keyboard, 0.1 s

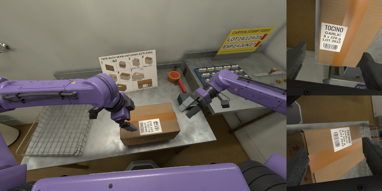R 201 464 239, -69 57 -44, -61 -79 -8, 94. L -47 429 197, 35 94 5, -13 0 99, 94. Base. Head -4 54. Camera 732, 0 81 59, 100 0 0

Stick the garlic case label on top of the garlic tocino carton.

-
